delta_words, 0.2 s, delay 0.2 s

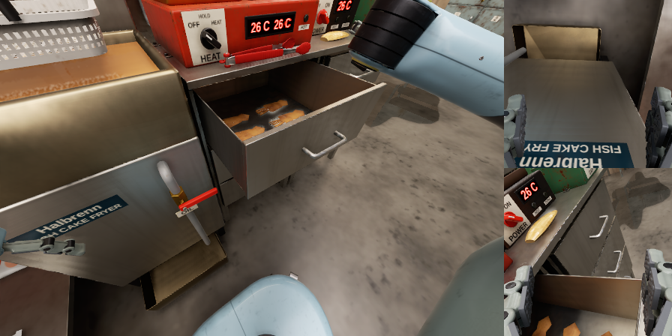R 283 103 466, 48 23 85, 77 36 -53, 96. L -380 349 57, 0 100 -1, -83 -1 -55, 104. Camera 368, 0 75 66, 100 0 0

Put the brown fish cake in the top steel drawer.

R right 2 up 36 away 97 tipnear 14 ccw 1 tipright 6 L right 0 tipaway 0
